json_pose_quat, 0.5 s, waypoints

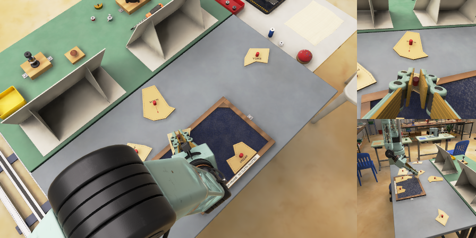R 608 -511 93, 74 21 -64, 28 -96 1, 12. Base. Camera 208 -509 1121, 42 -1 -91, -8 -100 -3
{"arm": {"position": [0.608, -0.511, 0.093], "rotation": [0.054, -0.896, -0.132, -0.420], "gripper": 0.012}, "base": [0.000, 0.000, 0.000]}

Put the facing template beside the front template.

{"arm": {"position": [0.553, -0.481, 0.065], "rotation": [0.152, -0.845, -0.324, -0.397], "gripper": 0.000}}
